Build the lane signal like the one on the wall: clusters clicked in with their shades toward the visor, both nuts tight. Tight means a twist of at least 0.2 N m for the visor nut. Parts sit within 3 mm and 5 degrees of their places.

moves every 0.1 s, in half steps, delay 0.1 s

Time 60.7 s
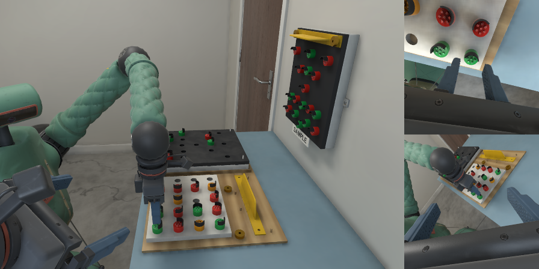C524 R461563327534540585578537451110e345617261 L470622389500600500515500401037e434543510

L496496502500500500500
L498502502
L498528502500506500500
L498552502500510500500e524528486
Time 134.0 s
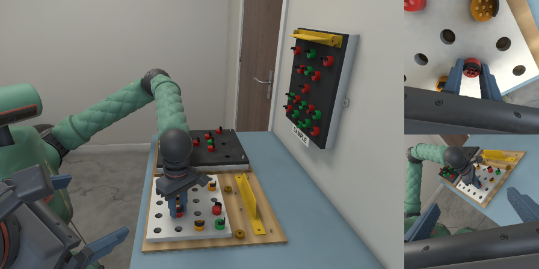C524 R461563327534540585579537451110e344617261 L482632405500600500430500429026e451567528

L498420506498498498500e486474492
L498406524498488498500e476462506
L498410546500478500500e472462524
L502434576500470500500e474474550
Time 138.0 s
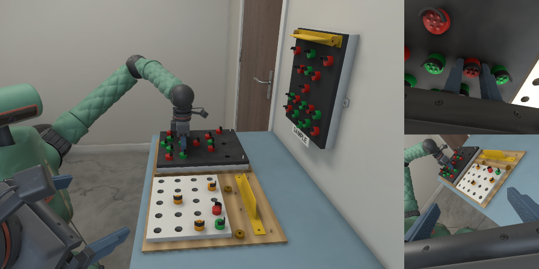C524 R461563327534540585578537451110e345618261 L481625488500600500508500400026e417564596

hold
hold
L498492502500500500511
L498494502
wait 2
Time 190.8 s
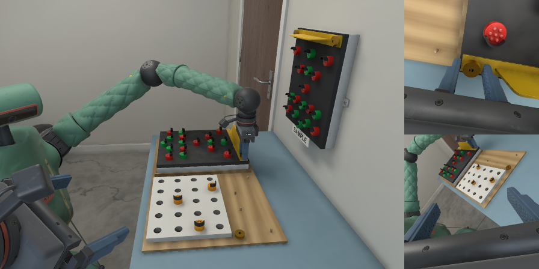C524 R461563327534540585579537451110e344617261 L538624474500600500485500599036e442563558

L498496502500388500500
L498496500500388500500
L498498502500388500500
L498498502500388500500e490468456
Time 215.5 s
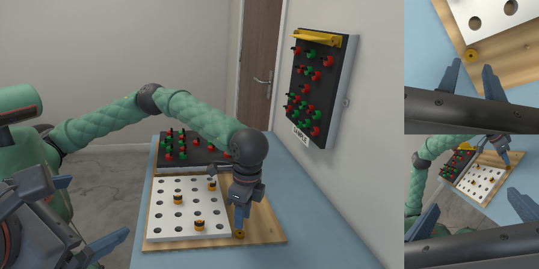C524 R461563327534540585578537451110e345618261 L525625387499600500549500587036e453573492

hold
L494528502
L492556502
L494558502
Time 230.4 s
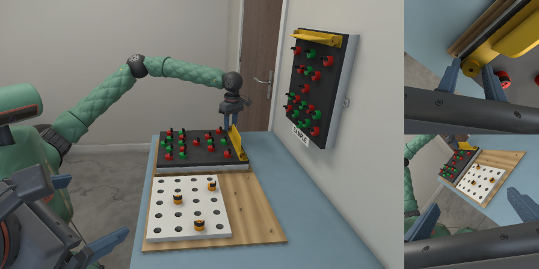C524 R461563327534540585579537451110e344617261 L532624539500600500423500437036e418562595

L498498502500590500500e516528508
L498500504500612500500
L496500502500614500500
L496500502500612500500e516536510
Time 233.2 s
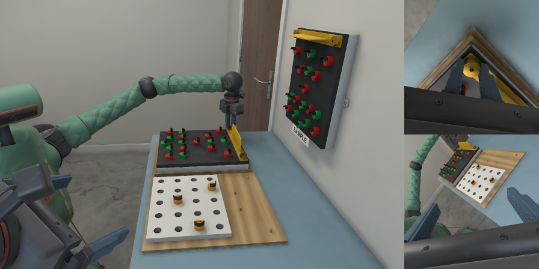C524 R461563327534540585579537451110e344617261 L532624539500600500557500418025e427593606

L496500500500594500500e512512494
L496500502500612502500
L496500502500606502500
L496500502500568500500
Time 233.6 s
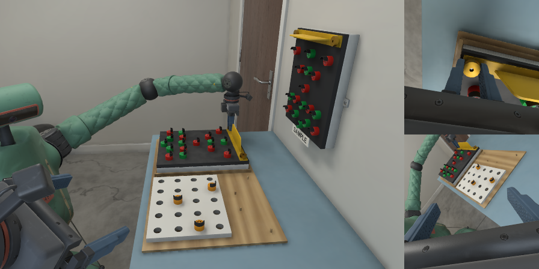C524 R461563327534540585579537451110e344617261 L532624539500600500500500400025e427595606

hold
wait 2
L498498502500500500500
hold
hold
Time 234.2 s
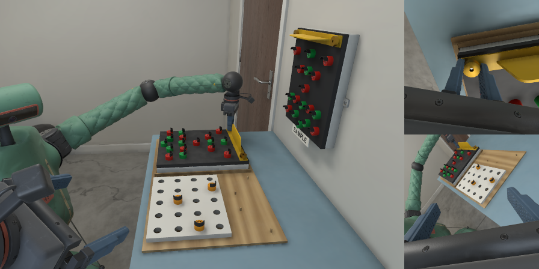C524 R461563327534540585579537451110e344617261 L532624539500600500470500405025e428597606

hold
L498498502500500500500
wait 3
L498498502500456500511
L496498502500412500500
L496498502500390500500e504484490
L498496500500388500500
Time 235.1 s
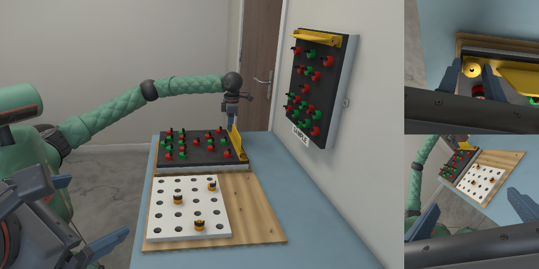C524 R461563327534540585579537451110e344617261 L532624539500600500509500400036e428596606

L498494500500388500500
L498496502498386500500e504486490
L498498502498386500500
L498496502500386500500
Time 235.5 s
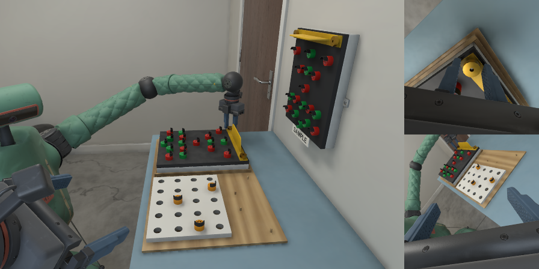C524 R461563327534540585579537451110e344617261 L532624539500600500578500438036e427592606

L498498500500386500500e502484490
L498496500500388500500
L496496502500386500500
L498498502500388500500e502484490
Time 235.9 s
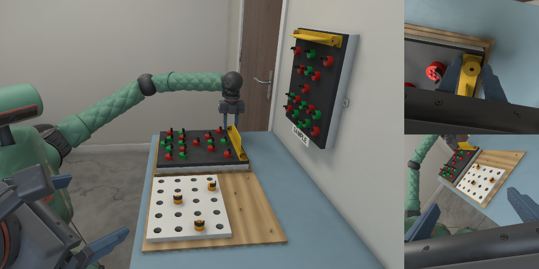C524 R461563327534540585579537451110e344617261 L532623539500600500599500515036e426588605

L498498502500388500500
L498496500500388500500e500480488
L498498502500386500500
L498498502500388498500
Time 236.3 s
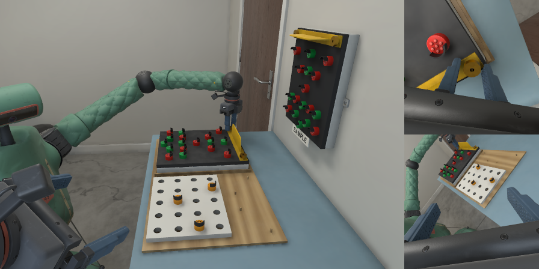C524 R461563327534540585579537451110e344617261 L532624539499600500557500582036e424584604

L498498502500386498500e500478488
L498498502500388500500
L498496502500386500500
L498498502500384500500e500478484
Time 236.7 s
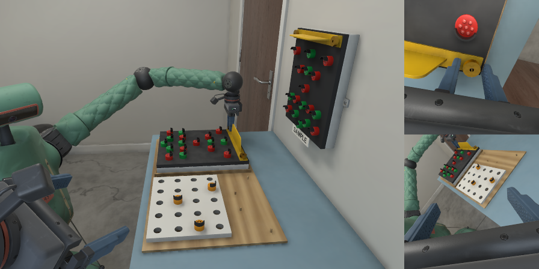C524 R461563327534540585579537451110e344617261 L532623539500600500480500598036e423579603

L498498502500386500500
L498494500500388500500
L498498500500386500500e500476482
L498496502500386500500
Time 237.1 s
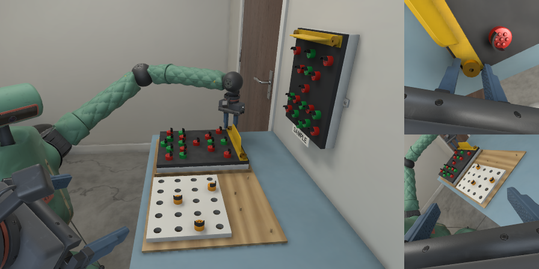C524 R461563327534540585579537451110e344617261 L532624539500600500415500552036e421575601

L498498502500386500500e500472478
L498498502500386500500
L498498500500388500500
L498496502500392500500e500472476
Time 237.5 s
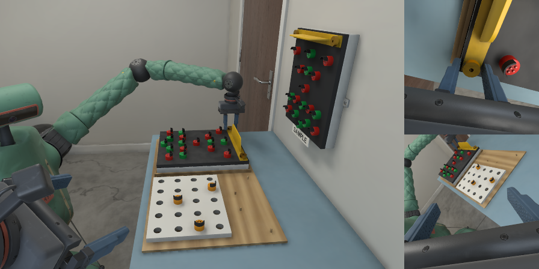C524 R461563327534540585579537451110e344617261 L532624539500600500404500473036e419568598

L498496502500430500500
hold
L498498502500494500500
hold
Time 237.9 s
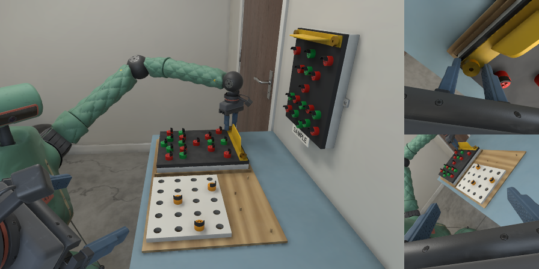C524 R461563327534540585579537451110e344617261 L532623539500600500423500436036e418564595

hold
L496498500500546498486
L496498502500592498500
L498500504500612500500
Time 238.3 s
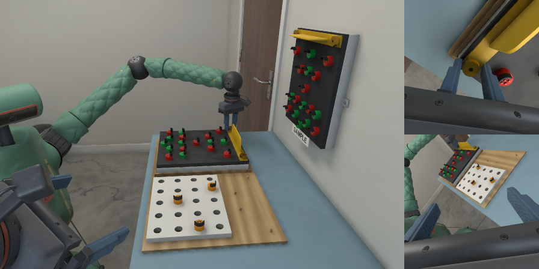C524 R461563327534540585579537451110e344617261 L532623539501600500412501453025e418565596

L496500502500614502500e518534508
L498500502500614500500
L498500502500612500500
L498500502500614500500e518532504
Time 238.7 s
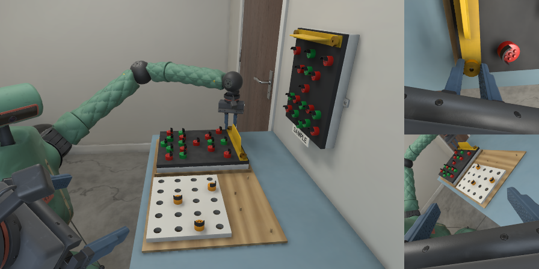C524 R461563327534540585579537451110e344617261 L532623539500600500405500532025e420571600

L498500502500610500500
L498500502500584500500
L498500502500556500500
L498500502500542500500
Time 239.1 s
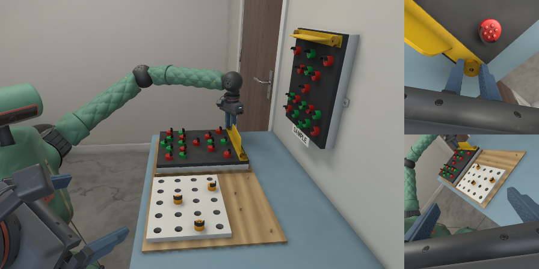C524 R461563327534540585579537451110e344617261 L532623539500600500446500584025e422577602

L498500502500538500500
L498500502500538500500
L498500502500542500500e510508496
L498500502500568500500
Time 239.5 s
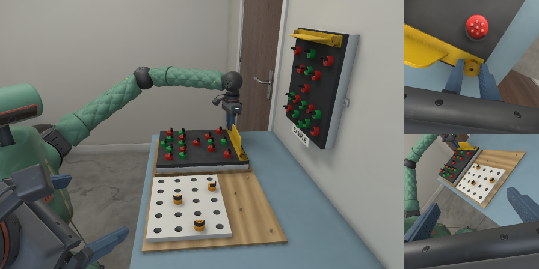C524 R461563327534540585579537451110e344617261 L532623539500600500472500596025e422579602

L498500502500594500500
L498500502500610500500e514526500
L498500502500608500500
L498500502500580500500
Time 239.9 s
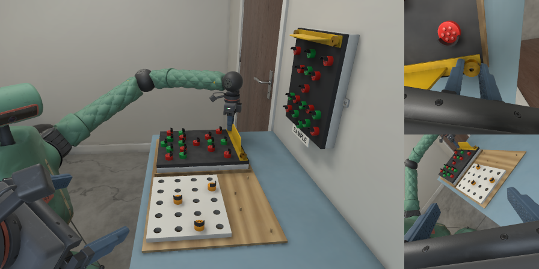C524 R461563327534540585579537451110e344617261 L532623539500600500538500593025e424582604

L498500502500556500500
L498500502500542500500
L498500502500538500500
L498500502500538500500e508506494
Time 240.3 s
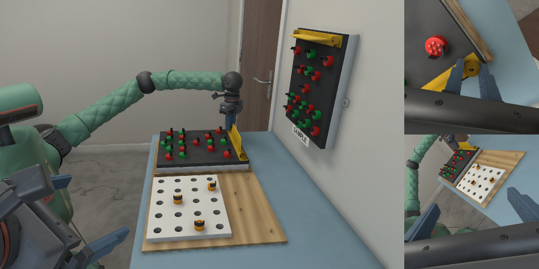C524 R461563327534540585579537451110e344617261 L532624539500600500572500569025e424585604

L498500500500542500500
L498500500500566500500
L498500500500594500500
L498500502498610500500e514522498
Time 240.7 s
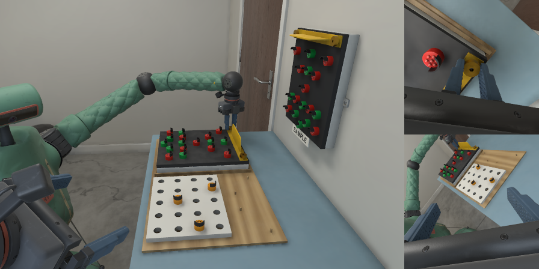C524 R461563327534540585579537451110e344617261 L532624539500600500593500536025e425587605

L498500500498614500500
L496500500500612500500
L496500500500614500500e514520496
L496500500500614500500
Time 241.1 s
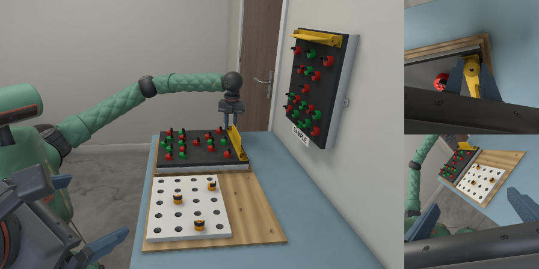C524 R461563327534540585578537451110e344617261 L532624539500600500590500457025e426591605

L496500500500610500500
L496500502500584500500
L496500502500556500500e510510494
L496500502500542500500
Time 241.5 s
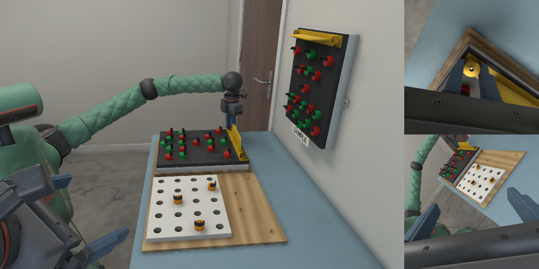C524 R461563327534540585579537451110e344617261 L532624539500600500543500410025e427594606

L496500502500538500500
L496500502500536502500
L496500502500542502500
L496500502500568500500e510508494
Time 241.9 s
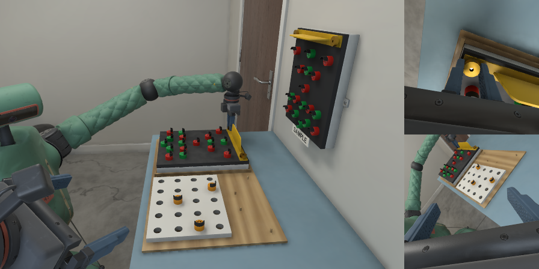C524 R461563327534540585579537451110e344617261 L532624539500600500516500401025e428595606

L496500502500586500500
L496500502500564500500
L496500502500526500500
hold
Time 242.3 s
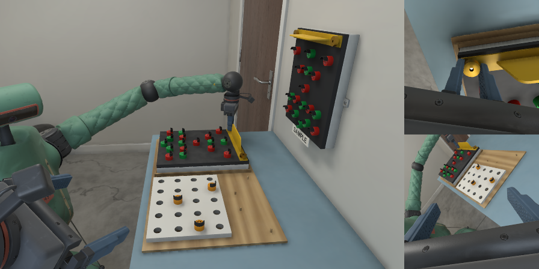C524 R461563327534540585579537451110e344617261 L532624539500600499471500404025e428597606

hold
L498498502500500500500
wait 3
L496498502500454502511e498468488
L496500502500410502500
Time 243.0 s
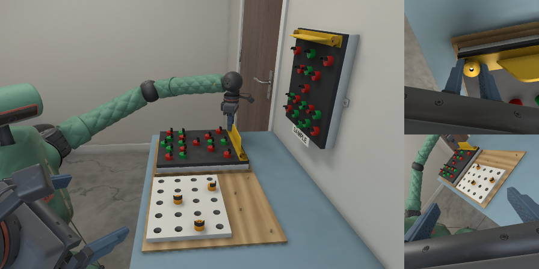C524 R461563327534540585579537451110e344617261 L532624539501600499469500405025e428597606

L496500502500390500500e496470490
L498498502500390500500
L498494502500386500500
L498498502500386500500e502482490
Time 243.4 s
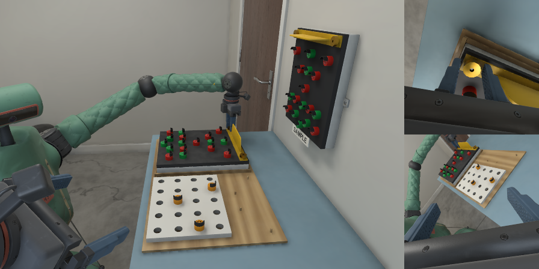C524 R461563327534540585579537451110e344617261 L532624539500600500538500407036e426590605

L498498500500388500500
L498496500500388500500
L498498502500388500500e502482488
L498496502500386500500
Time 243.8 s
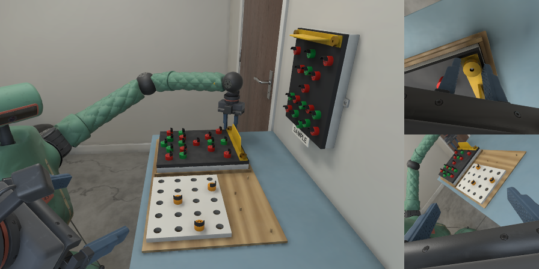C524 R461563327534540585579537451110e344617261 L532624539500600500593500464036e425587605

L498496500500386498500
L498498502500386498500e500480488
L498496502498386500500
L498496502498388500500
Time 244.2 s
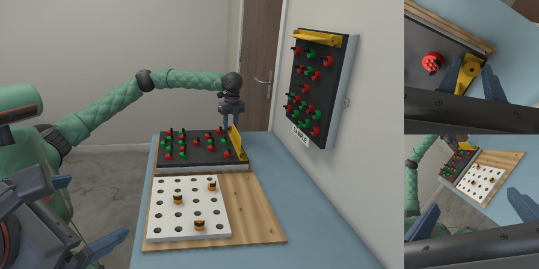C524 R461563327534540585579537451110e344617261 L532624539500600500590500544036e423582603

L498498502500392500500e502478484
L496498502500394500500
L498496502500392500500e504492490
L498498502500390500500
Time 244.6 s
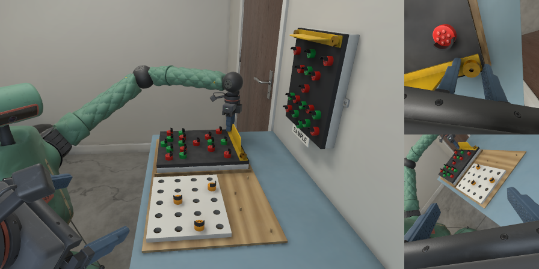C524 R461563327534540585579537451110e344617261 L532624539500600500532500595036e422577602

L498500502500390500500
L498498500500388500500e502474480
L498496500500386500500
L498494500500386500500
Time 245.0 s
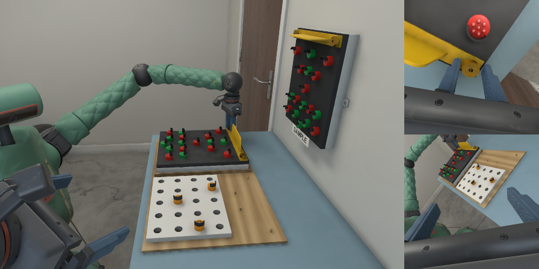C524 R461563327534540585579537451110e344617261 L532624539500600500455500589036e421574601

L498498504500388500500e500474480
L498498502500386500500
L498496502500388500500
L498496500500386500500e502472474
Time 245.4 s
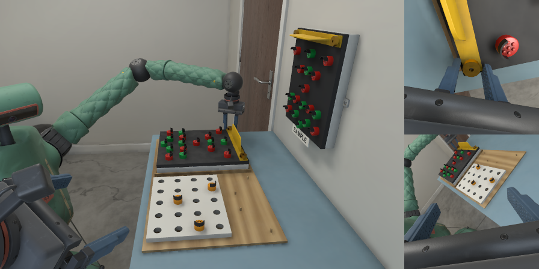C524 R461563327534540585579537451110e344617261 L532624539500600500404500528036e419567598

L498498502500388500500
L496498502500388500500
L498498502500420500500e502478476
L498496502500462500500
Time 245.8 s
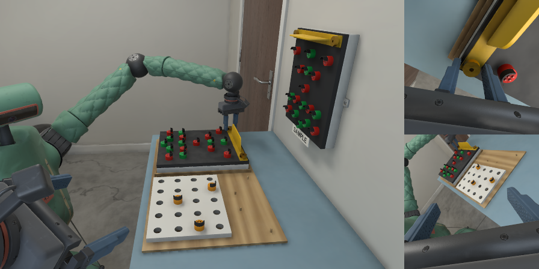C524 R461563327534540585579537451110e344617261 L532624539500600500414500450036e417561594

hold
hold
L498498502500546500486
L498498500500590500500
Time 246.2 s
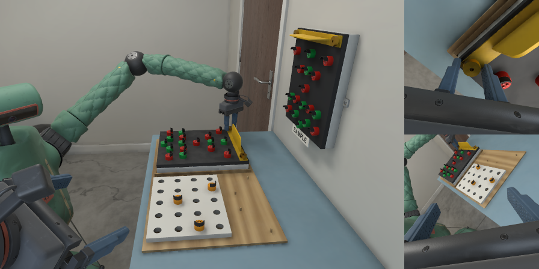C524 R461563327534540585579537451110e344617261 L532624539500600500423500436036e417559592

L498500502500612500500
L498500502500610500500e518536512
L498500500498612500500
L498500500498612500500
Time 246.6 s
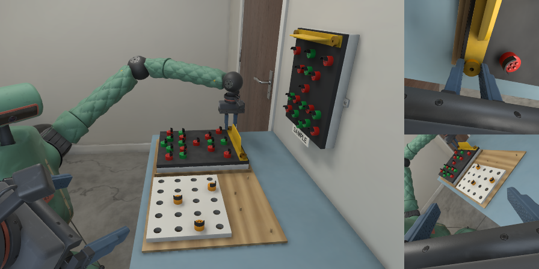C524 R461563327534540585579537451110e344617261 L532624539500600500400500501025e419565597

L498500502500614500500e516534508
L498500502500612498500
L498500502500612498500
L498500502500612500500e518530504
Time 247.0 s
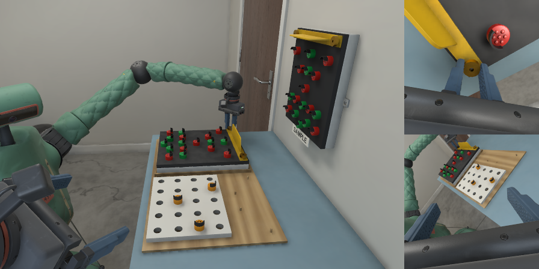C524 R461563327534540585579537451110e344617261 L532624539500600500433500574025e420572600

L498500502500612500500
L498500502500612500500
L498500502500614500500e516528502
L498500502500614500500
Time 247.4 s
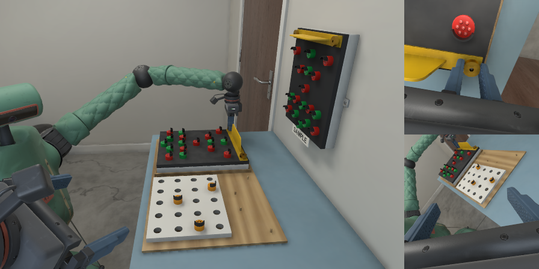C524 R461563327534540585578537451110e344617261 L532624539500600500506500600025e422578602

L498500502500610500500
L498500502500614500500e516528500
L498500502498612500500
L498500502498612500500
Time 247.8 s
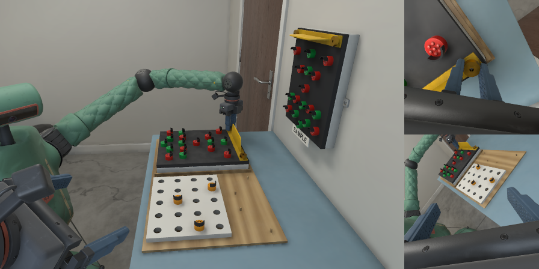C524 R461563327534540585579537451110e344617261 L532624539500600500577500563025e424582604

L498500502500612500500e514522498
L498500502500612500500
L498500502500614500500
L498500502500612500500e514522496
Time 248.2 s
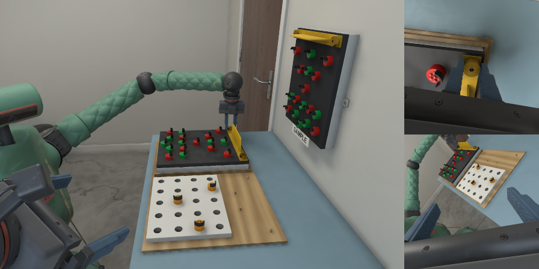C524 R461563327534540585579537451110e344617261 L532624539500600500599500488025e425587605

L498500502500614500500
L498500502500612500500
L498500502500614500500e512518496
L498500502500606500500
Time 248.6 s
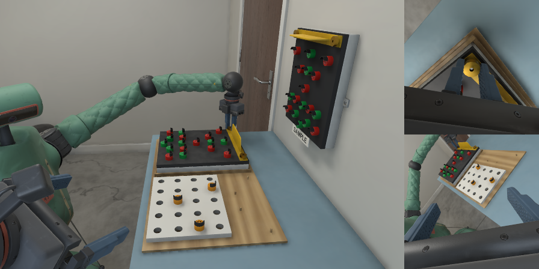C524 R461563327534540585579537451110e344617261 L532624539500600500559500419025e426591605

L498500502500582500500
L498500502500554500500
L498500502500540500500
L498500502500538500500
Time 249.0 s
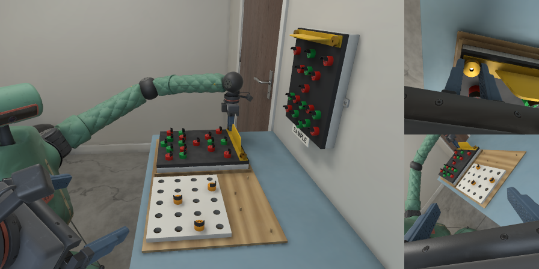C524 R461563327534540585579537451110e344617261 L532624539500600500503500400025e427594606

L498500502500538500500
L498500502500534500500e504504496
L498500502500522500500
hold
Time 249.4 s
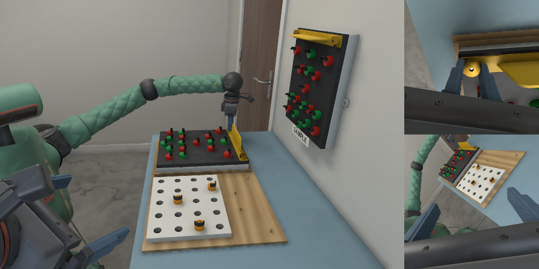C524 R461563327534540585579537451110e344617261 L532624539500600500477500403025e428595606

hold
L498500502500454500511
L498498502500408500500
L498498502500388500500e500486492
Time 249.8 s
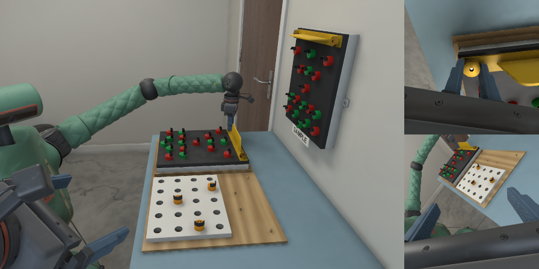C524 R461563327534540585579537451110e344617261 L532624539500600500483500401026e427594606

L496496500500386500500
L496496500500386500500
L498496500500386500500e502482490
L500498502500386498500
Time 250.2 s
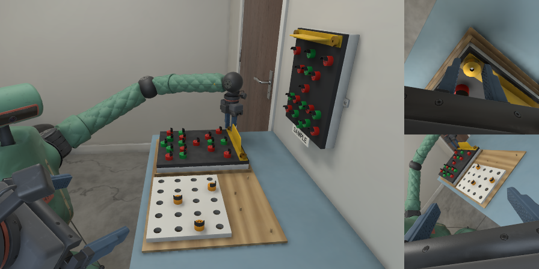C524 R461563327534540585579537451110e344617261 L532624539499600500560500420036e426591605

L498496502500388498500
L496498502498388500500e502484490
L498498502498388500500
L498496502500388500500
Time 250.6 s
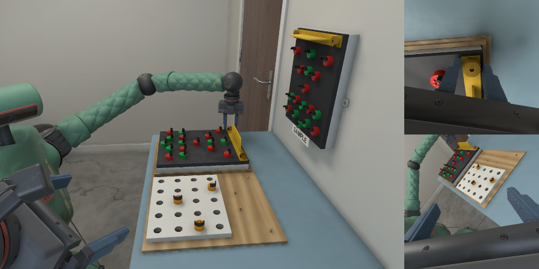C524 R461563327534540585579537451110e344617261 L532624539500600500599500489036e425587605

L498496500500390500500e502480486
L498498500500388500500
L498496502500388500500
L498498502500386500500e500480488
